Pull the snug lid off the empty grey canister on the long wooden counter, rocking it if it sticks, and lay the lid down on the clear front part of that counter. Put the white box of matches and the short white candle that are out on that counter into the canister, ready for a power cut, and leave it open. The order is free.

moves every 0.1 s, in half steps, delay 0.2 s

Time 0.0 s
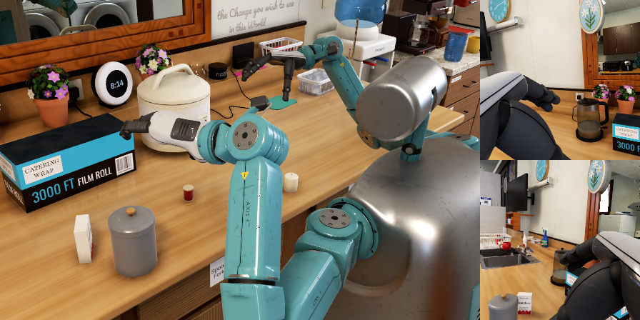C529 R518611549458562434411457516096t515488623i521606624m504606625e602649569 L467594434467565568591542504096t515512623i521394624m504394625e507629354

hold
Lm500502500
Li498500500m500519499
Li496500500m500544485
Li495500500m501554462
Lm502540457
Li498500500m502517470
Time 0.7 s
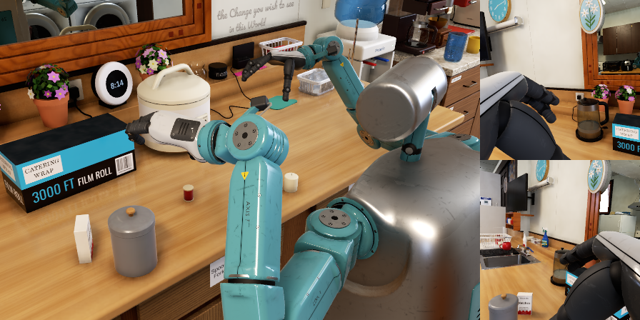C529 R518611549458562434411457516096t515488623i521606624m504606625e602649569 L467594434467565568591542504085t515512623i518395624m504429617e507629354

Lm501504488
Lm500501494
Li500501500m500500495
R507494507 L496508505500502497500t500494501i500506501
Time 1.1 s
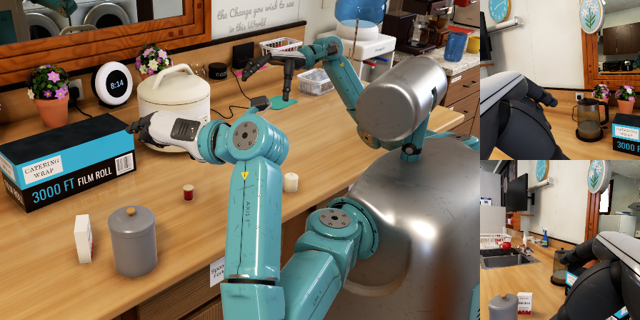C529 R518611549458562434411457516096t515488623i521606624m504606625e602649569 L467594434467565568591542504071t515512623i516395624m506456579e507629354

R520486518 L488520514499506496500t500489501i500511501
R538474532 L477538526500514493500t500488501i500514501
R554462547 L467556539502520489500t500487500i500514500
R567452558 L460570547501522484500t500488500i500513500
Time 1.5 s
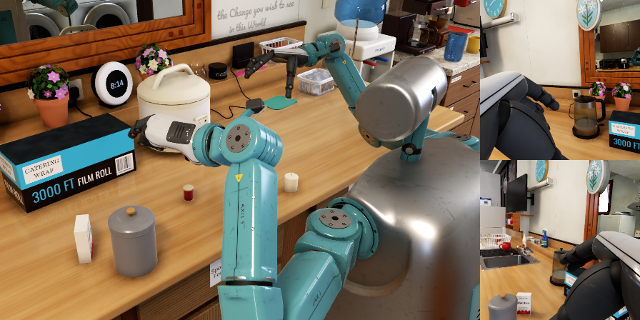C529 R520609551458562434411457516096t515488623i521606624m504606625e604649570 L466596436469566569591541502062t515506624i516402625m506456574e507629354

R573448563 L455576550500524483500t500487500i500512500
R573450563 L453578554500526483500t500487500i500512500
R568452559 L453580554503526483500t500489500i500505500
R555460549 L453580554503526483500t500497500i500504500
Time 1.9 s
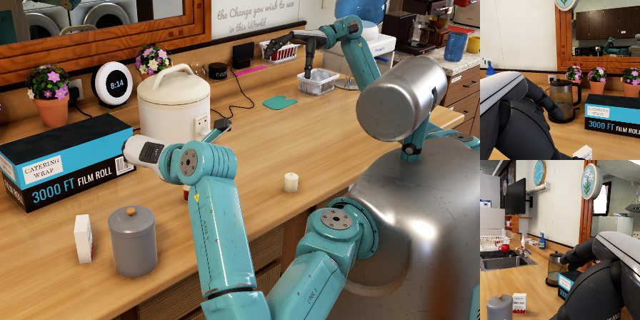C529 R535599564458562434411457517096t515488623i521606624m504606625e610641573 L457612447491568573594529485035t515489624i516421625m506456574e507632353

R539472533 L453580554501526484500t500494499i500509499m500500499
R521484519 L451580555500526483500t500501500i500502500m500500501
R507494507 L451580555500526483500t500496500i500504500m500500501
L451580555501526484500t500499500i500497500
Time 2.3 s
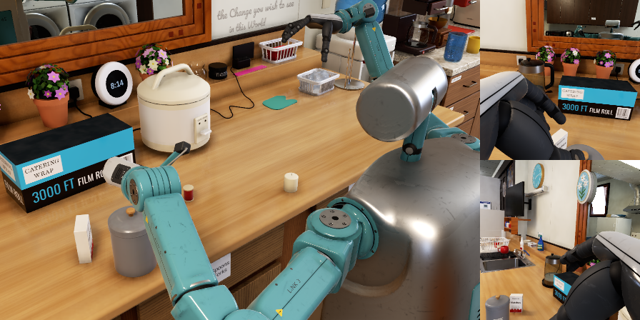C529 R546591573458562434411457516096t515488623i521606624m504606625e615633574 L448629458514567573592518466022t515480624i516430625m506457574e500632357

L453580554501524484500t500499500i499498500
L454578553501524484500
L458574551499522486500
L466560542499518488500
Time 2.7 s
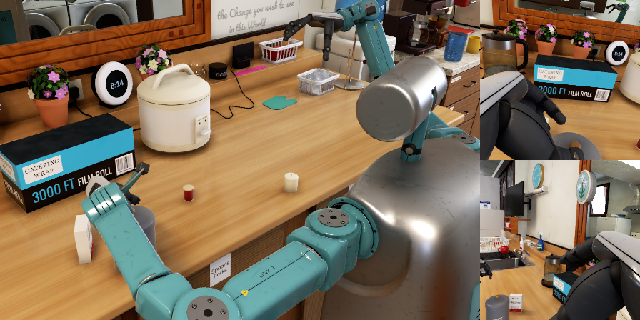C529 R546591574458562434411457516096t515488623i521606624m504606625e615632574 L438646470536563569586507449021t515479624i515428625m506457575e488633367

L477540529500512493500
L488522514500508497500
L496508505
L498502501500500500500
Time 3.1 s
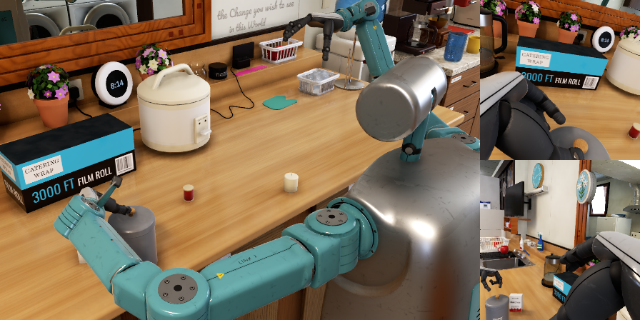C529 R546591574458563434411457516096t515488623i521606624m504606625e615632574 L433657477549560564579500439022t515479624i515428625m506456575e478635379

hold
hold
L507504507
L517512517
L522522524
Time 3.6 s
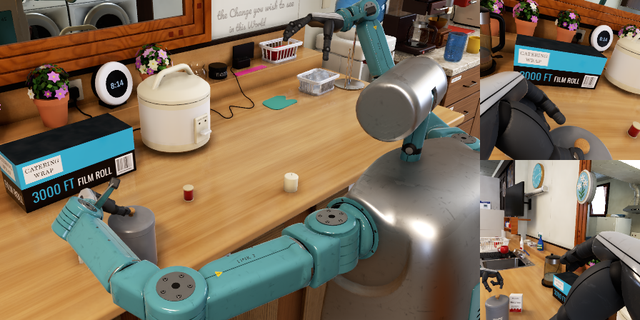C529 R546591574458562434411457516096t515488623i521606624m504606625e615632574 L432658478550559563578500438022t515479624i515428625m506456575e477635381

L520528525
L515528517
L509524509
L502518503
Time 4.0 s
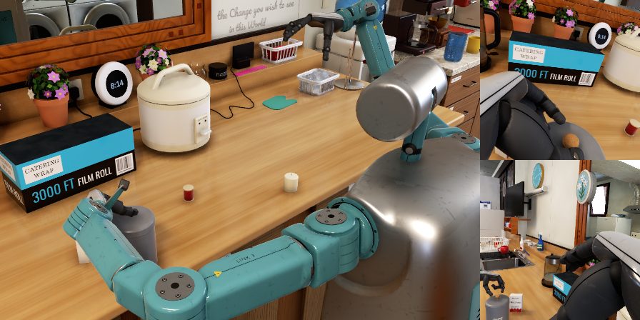C529 R546591574458562434411457516096t515488623i521606624m504606625e615632574 L436662482550559563578500438022t515479624i515428625m506456575e477636381

hold
hold
hold
Lt500495500i500504500
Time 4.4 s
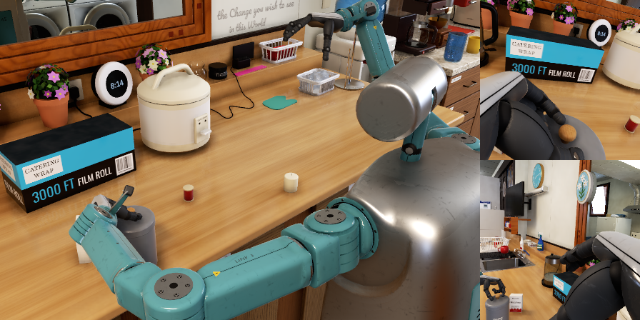C529 R546591574458562434411457516096t515488623i521606624m504606625e615632574 L437665483550559563578500438022t515479624i515428625m506456575e477637381

hold
Li500505500
Lt499495500i500505500
Lt499495500i500505500
Lt499495500i500505500
Lt499495500i500505500
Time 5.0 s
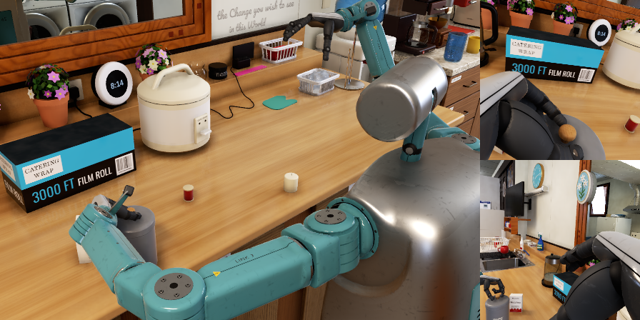C529 R546591574458562434411457516096t515488623i521606624m504606625e615632574 L437665483550559563578500438016t516475624i515432625m506457575e477637381

Lt499495500i500505500
Lt499495500i500501500
Lt499498499i500503499m500500499
Lt500492497i501509497m500500498
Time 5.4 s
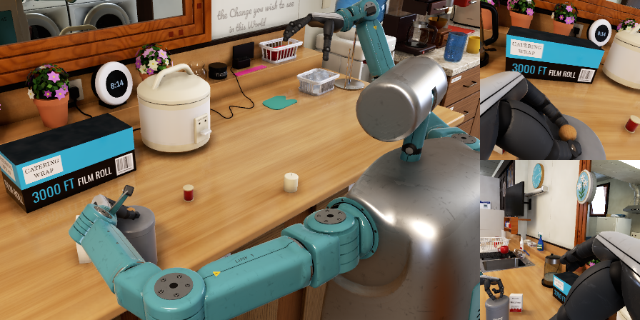C529 R546591574458562434411457516096t515488623i521606624m504606625e615632574 L437665483550559563578500438009t516471625i515436626m506457575e477637381

Lt500487496i502515496m500500497
Lt500489497i502512497m500500497
Lt500493498i501507498m500500497
Lm500500497
Lm500500497
L502496499m500500497
L500488500
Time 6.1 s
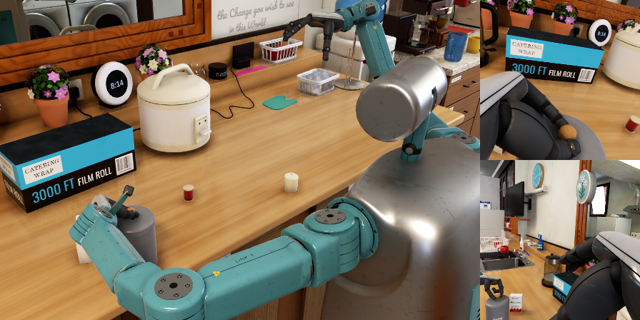C529 R546591574458562434411457516096t515488623i521606624m504606625e615632574 L437665484550559563578500438007t516469624i515439625m506456571e477637381

L500480500m500500497
L500478500
L500478500m500500497
L500480500t500492498i501508498m500499498
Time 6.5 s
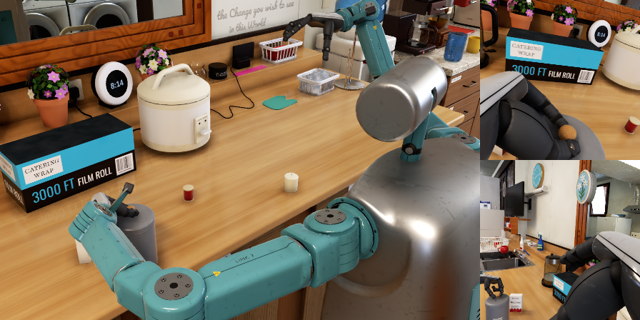C529 R546591574458562434411457516096t515488623i521606624m504606625e615632574 L437664483550559563578500438007t516469624i515439625m506456567e477636381

L500486500t501490497i502509497m500499498
Lt501489497i502511497
Lt501487497i502512496m500500499
Lt502486496i502514495
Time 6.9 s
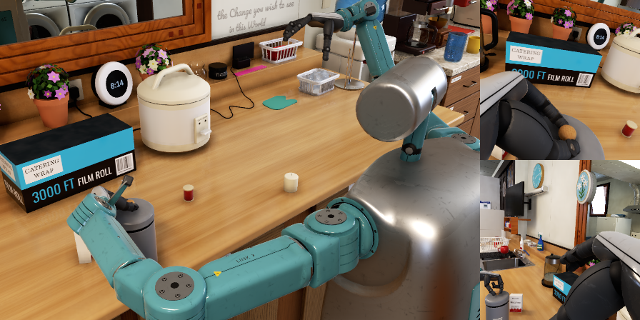C529 R546591574458562434411457516096t515488623i521606624m504606625e615632574 L437660483550559563578500438007t515469624i515439625m507455564e477636381

Lt502485495i502516494
L506492505
L515482514502502499500i502515495
L534476530502504499500
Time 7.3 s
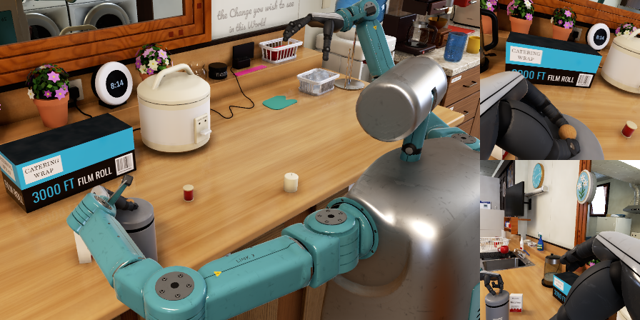C529 R546591574458562434411457516096t515488623i521606624m504606625e615632574 L437659483550559563578500438006t516468624i516439625m507455563e477636381

L554474547500506497500
L568478559502506499500
L575486566502506499500e486492522
L579500568502506499500
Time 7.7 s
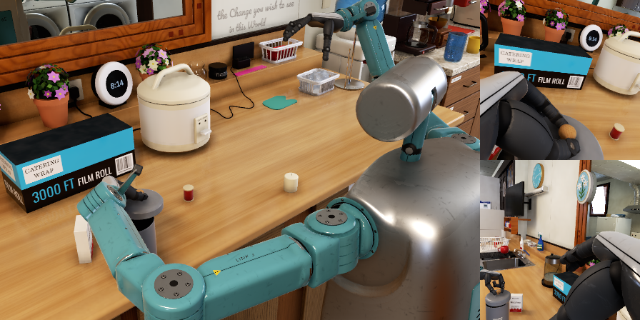C529 R546591574458562434411457516096t515488623i521606624m504606625e615632574 L444655490552558562577500436006t516468624i515439625m507455563e476635383

L578512570502506499500
L574532565502506499500
L568548559502508499500t501490498i502511497
L559566551502508499500t501494499i501507498
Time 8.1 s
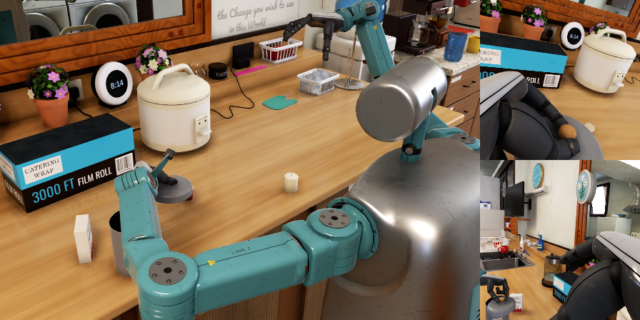C529 R546591574458562434411457516096t515488623i521606624m504606625e615632574 L460655504555557560574500432006t516468624i515439625m507455563e473635389

L552578544502506499500
L543590535502506499500i501506498
L538594532503506498500t501492498i501507498e491522541
L530588528502504499500i501506498e493526542
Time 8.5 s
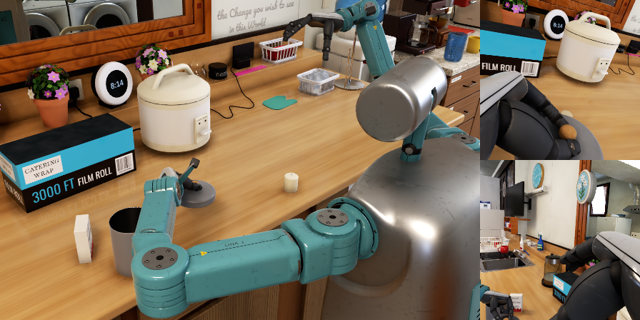C529 R546591574458563434411457516096t515488623i521606624m504606625e615632574 L473668516559556558570500429007t516469624i515439625m507455563e469638398

L524576522500504500500i501507498e496528535
L518560514500504500500t501490497i501509497
L509542509t501492498i501507498
L502532503t501493498i501506498
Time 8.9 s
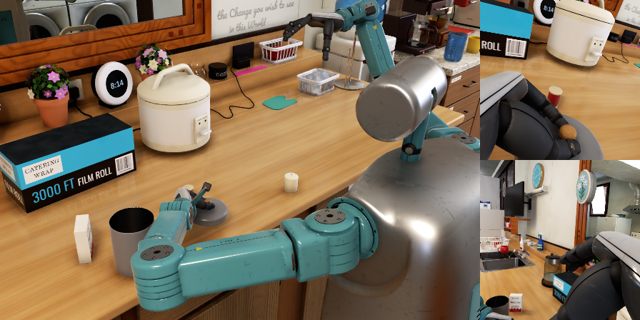C529 R546591574458562434411457516096t515488623i521606624m504606625e615632574 L480686522562555556567500426007t516469624i515439625m507455563e468644407

L500528500
L500518500
L500508500
hold
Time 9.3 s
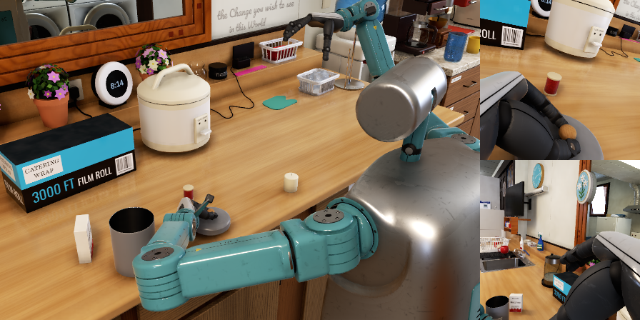C529 R546591574458562434411457516096t515488623i521606624m504606625e615632574 L482694523562555555566500425007t516469624i515439625m507455563e468647409

hold
Lt501495499i501505499
Lt500499500i500501500
Lt500501500i500499500
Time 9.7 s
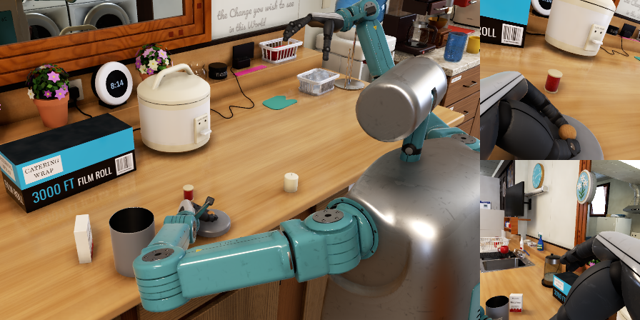C529 R546591574458562434411457516096t515488623i521606624m504606625e615632574 L482695523562555555566500425007t516469624i515439625m507455563e468648409

Lt500501500i500499500
Lt500502500i500498500
Lt500502500i500498500
Lt500506500i500493500m500500502
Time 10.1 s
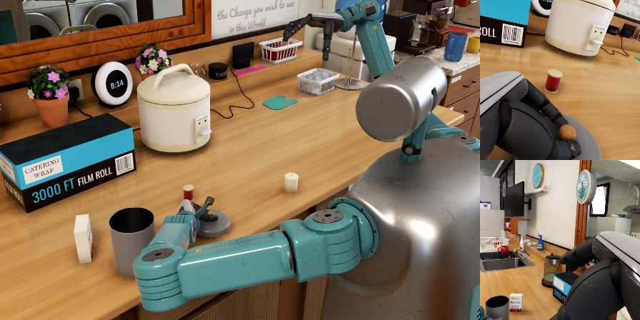C529 R546591574458562434411457516096t515488623i521606624m504606625e615632574 L482695523562555555566500425010t516471624i515437625m507455563e468648409

Lt500511500i500488500m500502504
Lt500513500i500487500m500502507
Lm500501507
Lm500499506
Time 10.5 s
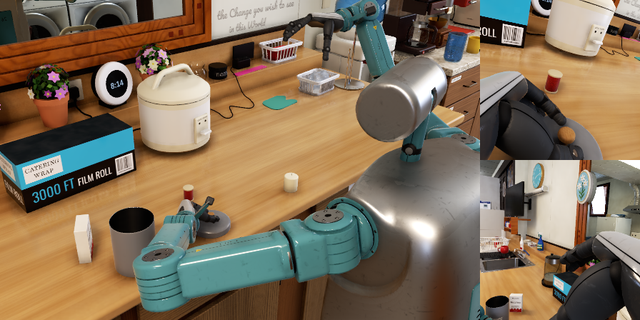C529 R546591574458562434411457516096t515488623i521606624m504606625e615632574 L482695523562555555566500425022t515479625i515427625m507457566e468648409

Lm500499504
hold
hold
hold
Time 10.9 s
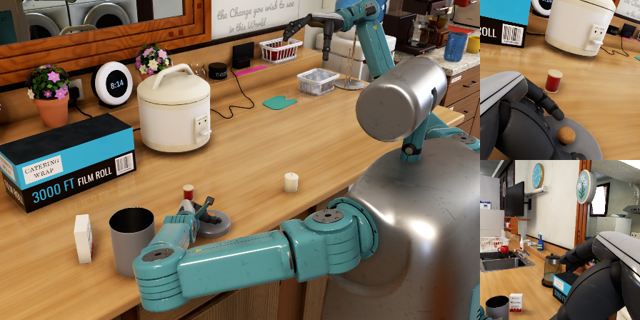C529 R546591574458562434411457516096t515488623i521606624m504606625e615632574 L482695523562555555566500425032t515486625i515421625m507456574e468648409

L500498500
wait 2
L500498500
L500492500
L502484503
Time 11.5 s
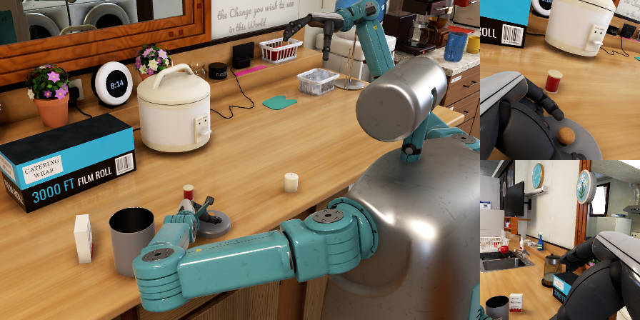C529 R546591574458562434411457516096t515488623i521606624m504606625e615632574 L482695523562555555566500425032t515486625i515421625m507456574e468648409

L511472512497502502500
L525464521495508506500
L548468542492514516500
L565478559488516524500
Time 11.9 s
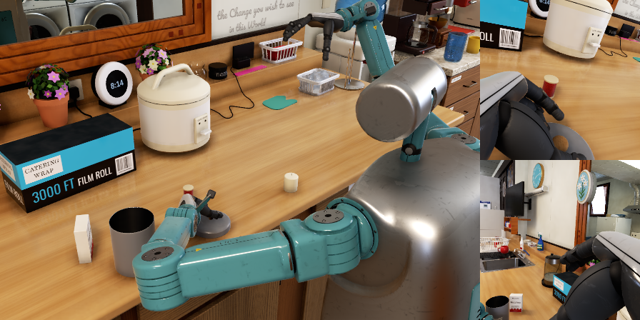C529 R546591574458562434411457516096t515488623i521606624m504606625e615632574 L483690525562557554565500424032t515486625i515421625m507456574e468647410

L575482566484518526500e499488590
L575484566484520526500e504476601
L575484566484520526500e512472605
L577486568484520526500e522470608
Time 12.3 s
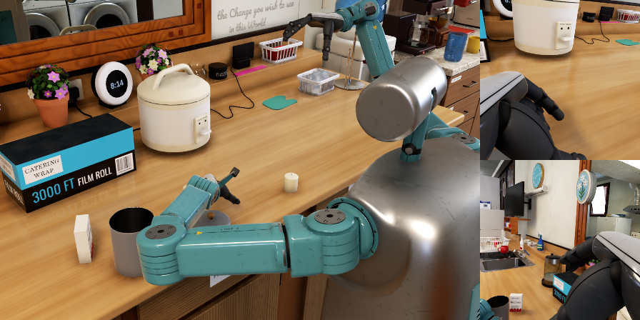C529 R546591574458562434411457516096t515488623i521606624m504606625e615632574 L497686537558571540555502416032t515486625i515421625m507456574e467645423

L578486567486520528500e531466611
L577486565487520527500e542464608
L577484565486518525500e553462607
L578484567484518526500e565462603
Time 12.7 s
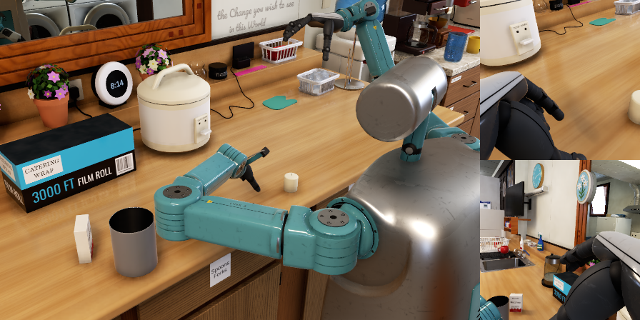C529 R546591574458562434411457516096t515488623i521606624m504606625e615632574 L513684551547585523541502409032t515486625i515421625m507456574e471639447

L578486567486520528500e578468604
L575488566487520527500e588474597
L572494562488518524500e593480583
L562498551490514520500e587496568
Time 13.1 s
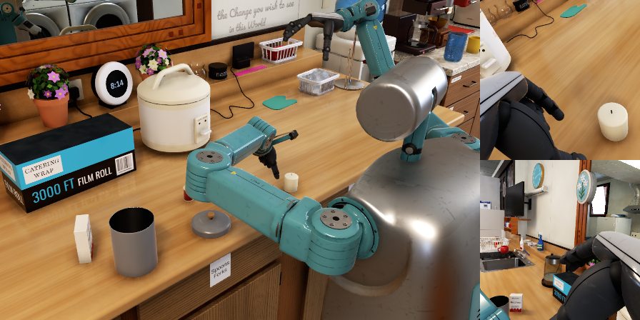C529 R546591574458562434411457516096t515488623i521606624m504606625e615632574 L529681564532594507528497404032t515486625i515421625m507456574e484631470

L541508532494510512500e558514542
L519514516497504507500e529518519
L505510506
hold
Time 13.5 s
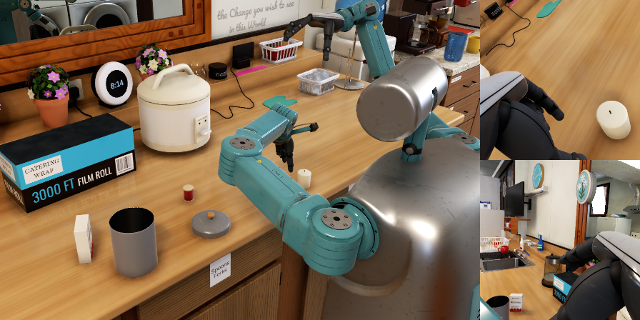C529 R546591574458562434411457516096t515488623i521606624m504606625e615632574 L539682573521598497519493402032t515486625i515421625m507456574e501630484

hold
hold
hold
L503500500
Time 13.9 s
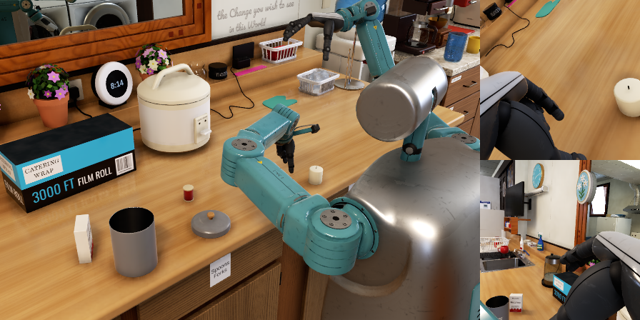C529 R546591574458562434411457516096t515488623i521606624m504606625e615632574 L539683574520598497519493402032t515486625i515421625m507456574e502632485

L512500506
L527500513502500499500
L547500520505500496500
L561500530506500495500
L568500532506498495500
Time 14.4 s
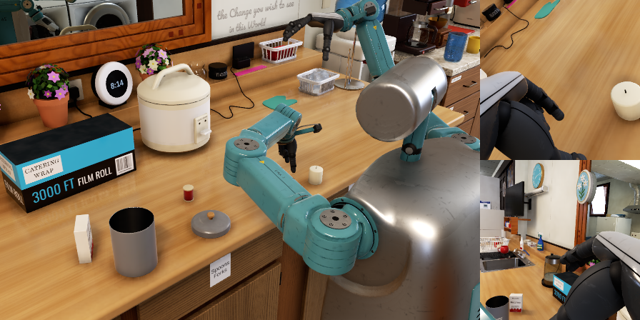C529 R546591574458562434411457516096t515488623i521606624m504606625e615632574 L542683575520598497519493402032t515486625i515421625m507456574e505632486

L567500531505498496500
L552500524504500499500
L533500515504500499500
L515500507
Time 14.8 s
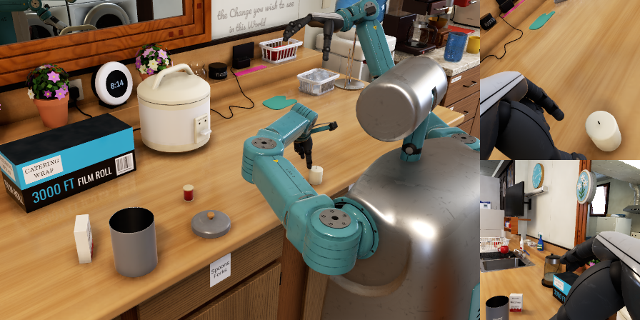C529 R546591574458562434411457516096t515488623i521606624m504606625e615632574 L556683582523597501520497402032t515486625i515421625m507456574e516634492

hold
hold
L504514502
L507528503
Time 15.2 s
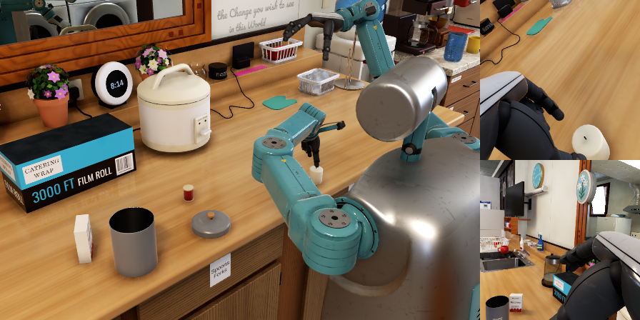C529 R546591574458562434411457516096t515488623i521606624m504606625e615632574 L560683584524597503520498402032t515486625i515421625m507456574e520634493

L507536500
L504536499
L502534499
L500528500
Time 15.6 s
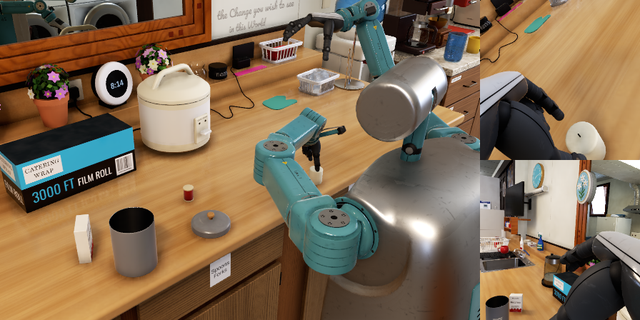C529 R546591574458562434411457516096t515488623i521606624m504606625e615632574 L561688584524597503520498402032t515486625i515421625m507456574e521637493

L500516500
hold
hold
L500500500
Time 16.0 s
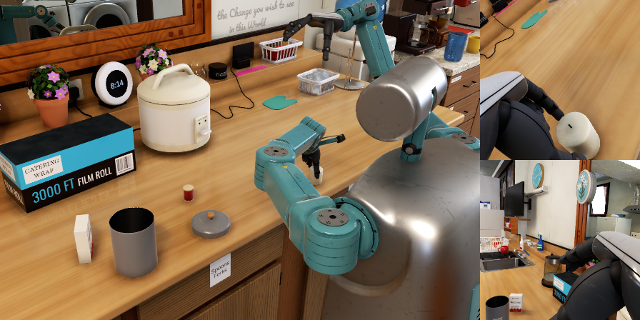C529 R546591574458562434411457516096t515488623i521606624m504606625e615632574 L562693584524597503520498402032t515486625i515421625m507456574e522640493

Lt500497500i500503500
Lt500491500i500508500
Lt500488500i500512500
Lt500488500i500511500
Lt500499499i500502499
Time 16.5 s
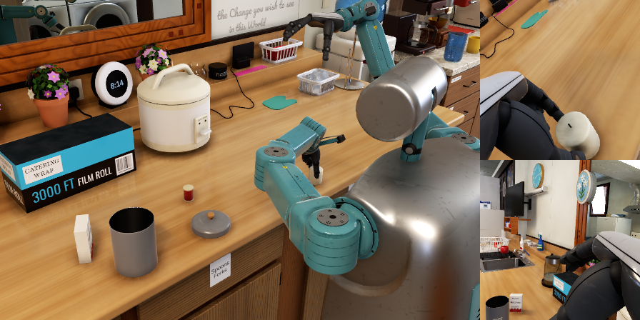C529 R546591574458562434411457516096t515488623i521606624m504606625e615632574 L562693584524597503520498402024t516481625i515426625m507456574e522640493

Lt500494498i501506498m500500498
Lt501489497i502511497m500500497
Lt501488498m500500497
Lt501487497i501513497m500500497
Lm500500497
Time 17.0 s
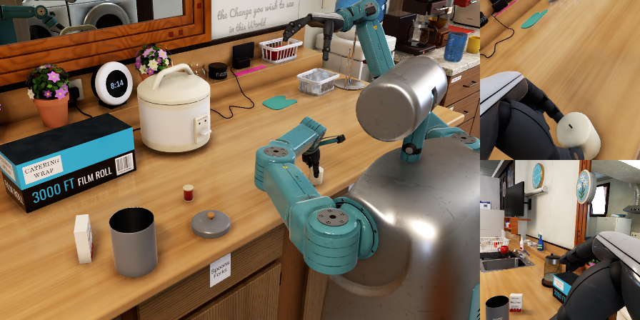C529 R546591574458562434411457516096t515488623i521606624m504606625e615632574 L562693584524597503520498402021t515479624i515428625m507456572e522641493

L500496500m500500497
L499482498m500500497
L491466494
L469456478500498497500m500500497
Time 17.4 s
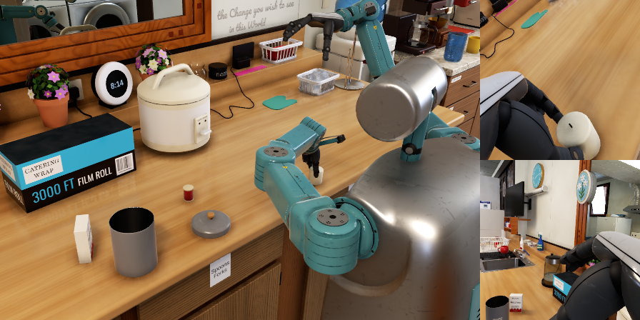C529 R546591574458562434411457516096t515488623i521606624m504606625e615632574 L562693584524597503520498402021t515478624i515429625m507456568e522640493

L448452459499496496500
L431450446499494496500
L422450440499494496500t501488498m500499498
L420452437499494496500
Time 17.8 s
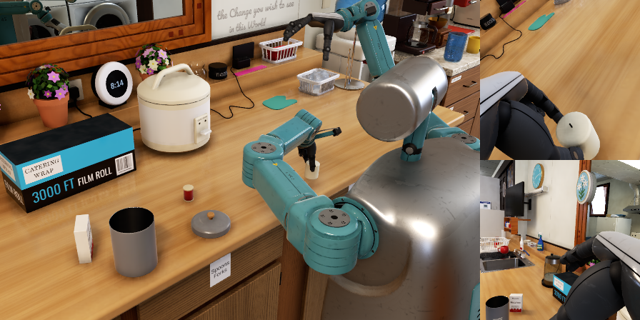C529 R546591574458562434411457516096t515488623i521606624m504606625e615632574 L556685580525597504521498402021t515478624i515429625m507456565e512636490

L419454436499494496500
L419454436498494494500
L417456437498494494500e429482430
L416462435499494496500e435482424
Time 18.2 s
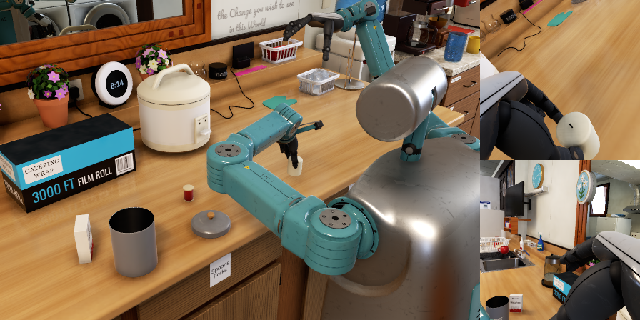C529 R546591574458562434411457516096t515488623i521606624m504606625e615632574 L539674566528596506526499403021t515478624i515429625m507455563e492632478

L415468433499494496500e440490420
L413472432499496496500e446494416
L413478432498496494500e452498414
L412482430498494494500e459502413
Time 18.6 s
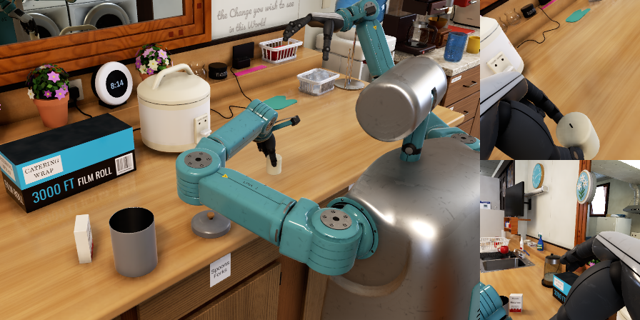C529 R546591574458562434411457516096t515488623i521606624m504606625e615632574 L522666552531595508531498405021t515478624i515429625m507455563e478629462

L412486430499494496500e465504411
L411488431499494496500e473502411
L412488433499494496500
L413488432499494496500
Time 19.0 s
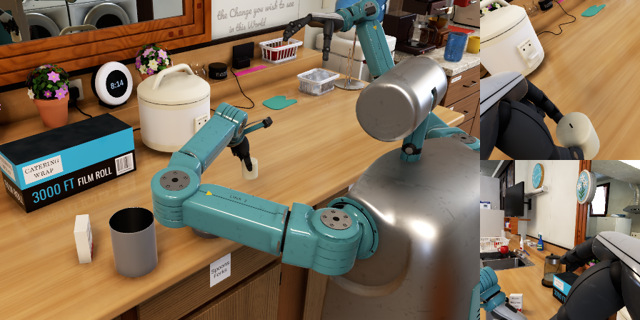C529 R546591574458562434411457516096t515488623i521606624m504606625e615632574 L503662538534594509534497406021t515478624i515429625m507455563e469629442

L413490432499494496500
L411490431499494496500
L411490431499494496500
L413488432499494496500
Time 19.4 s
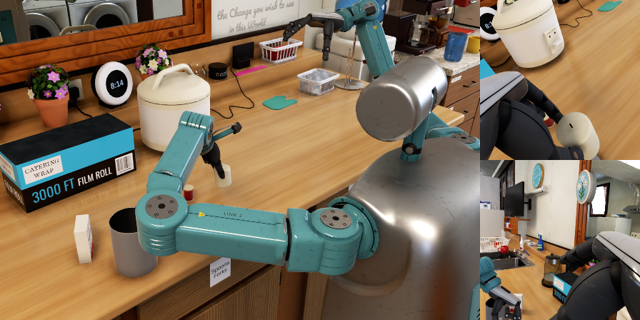C529 R546591574458562434411457516096t515488623i521606624m504606625e615632574 L485659523536592511538496408021t515478624i515429625m507455563e466631424

L413488432499494496500e505498442
L412488433499494496500e507496448
L412488433499494496500
L413488432499494496500
